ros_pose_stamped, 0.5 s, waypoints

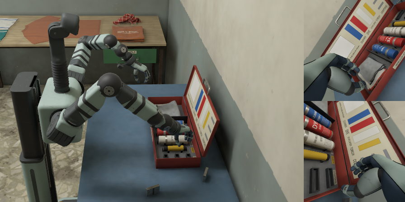R 589 -130 140, 20 1 -98, 75 64 16, 37, tips 12 15 105, 18 64 105, 4 64 106, -10 65 102. L 425 299 225, 9 -2 -100, -98 17 -9, 23, tips 13 -21 104, 18 -57 105, 3 -57 105, -11 -57 103. Base. Camera 316 -1406 1132, 8 85 -52, 100 -8 3
right_pose: {position: {x: 0.5889, y: -0.1303, z: 0.1403}, orientation: {x: 0.420, y: 0.902, z: 0.046, w: 0.087}}
right_gripper: {position: 0.0370}
right_thumb: {thumb_x: 0.0125, thumb_y: 0.0146, thumb_z: 0.1046}
right_index: {index_x: 0.0177, index_y: 0.0639, index_z: 0.1052}
right_middle: {middle_x: 0.0036, middle_y: 0.0645, middle_z: 0.1055}
right_ring: {ring_x: -0.0102, ring_y: 0.0648, ring_z: 0.1019}
left_pose: {position: {x: 0.4254, y: 0.2990, z: 0.2247}, orientation: {x: -0.642, y: 0.765, z: -0.036, w: 0.029}}
left_gripper: {position: 0.0229}
left_thumb: {thumb_x: 0.0125, thumb_y: -0.0215, thumb_z: 0.1042}
left_index: {index_x: 0.0175, index_y: -0.0567, index_z: 0.1053}
left_middle: {middle_x: 0.0034, middle_y: -0.0572, middle_z: 0.1053}
left_ring: {ring_x: -0.0107, ring_y: -0.0575, ring_z: 0.1026}
base: {forward: 0.0000, left: 0.0000, turn_left: 0.000}

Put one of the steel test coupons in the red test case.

right_pose: {position: {x: 0.6193, y: -0.1902, z: 0.1318}, orientation: {x: 0.672, y: 0.739, z: 0.023, w: 0.040}}
right_gripper: {position: 0.0372}
right_thumb: {thumb_x: 0.0126, thumb_y: 0.0143, thumb_z: 0.1046}
right_index: {index_x: 0.0177, index_y: 0.0640, index_z: 0.1052}
right_middle: {middle_x: 0.0037, middle_y: 0.0645, middle_z: 0.1055}
right_ring: {ring_x: -0.0102, ring_y: 0.0650, ring_z: 0.1019}
left_pose: {position: {x: 0.4256, y: 0.2988, z: 0.2247}, orientation: {x: -0.642, y: 0.765, z: -0.036, w: 0.030}}
left_thumb: {thumb_x: 0.0125, thumb_y: -0.0216, thumb_z: 0.1042}
left_index: {index_x: 0.0177, index_y: -0.0575, index_z: 0.1054}
left_middle: {middle_x: 0.0033, middle_y: -0.0571, middle_z: 0.1053}
base: {forward: -0.0002, left: 0.0000, turn_left: 0.000}
